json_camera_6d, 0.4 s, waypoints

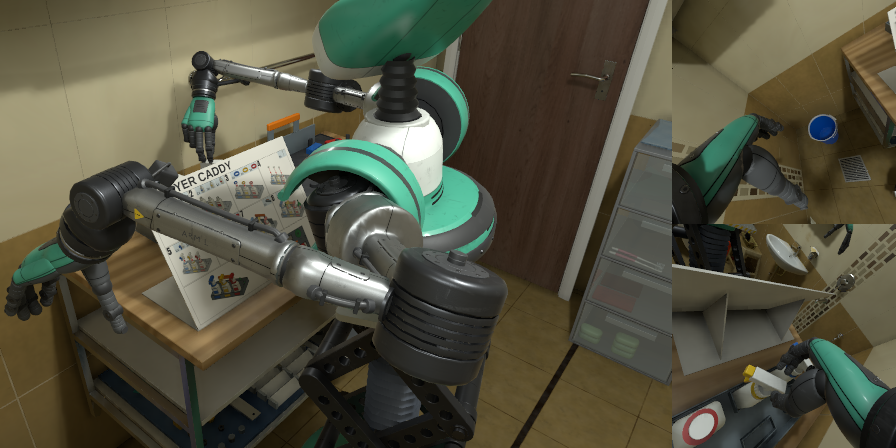R -321 -178 1411, -3 86 52, -4 51 -86, 32, tips 15 23 124, 24 71 126, 6 70 126, -10 40 66, -22 39 59. L -316 109 687, -4 86 51, 94 21 -28, 96, tips 15 12 123, 21 -106 124, 4 -106 125, -12 -107 122, -28 -104 102. Base. Camera 797, 4 -85 -52
{"right": {"position": [-0.321, -0.178, 1.411], "rotation": [0.999, 0.044, -0.018, -0.038, 0.514, -0.857], "gripper": 0.032, "thumb": [0.015, 0.023, 0.124], "index": [0.024, 0.071, 0.126], "middle": [0.006, 0.070, 0.126], "ring": [-0.010, 0.040, 0.066], "little": [-0.022, 0.039, 0.059]}, "left": {"position": [-0.316, 0.109, 0.687], "rotation": [0.346, -0.472, 0.811, 0.938, 0.207, -0.280], "gripper": 0.096, "thumb": [0.015, 0.012, 0.123], "index": [0.021, -0.106, 0.124], "middle": [0.004, -0.106, 0.125], "ring": [-0.012, -0.107, 0.122], "little": [-0.028, -0.104, 0.102]}, "base": [0.000, 0.000, 0.000]}

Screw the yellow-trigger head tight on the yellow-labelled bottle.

{"right": {"position": [-0.322, -0.164, 1.420], "rotation": [0.999, 0.002, 0.047, 0.039, 0.518, -0.854], "gripper": 0.022, "thumb": [0.015, 0.027, 0.125], "index": [0.024, 0.064, 0.126], "middle": [0.006, 0.064, 0.126], "ring": [-0.010, 0.040, 0.065], "little": [-0.021, 0.039, 0.058]}, "left": {"position": [-0.317, 0.110, 0.687], "rotation": [0.346, -0.472, 0.810, 0.937, 0.207, -0.280], "gripper": 0.096, "thumb": [0.015, 0.012, 0.123], "index": [0.021, -0.106, 0.124], "middle": [0.004, -0.106, 0.125], "ring": [-0.012, -0.107, 0.122], "little": [-0.028, -0.104, 0.102]}, "base": [0.000, 0.000, 0.000]}
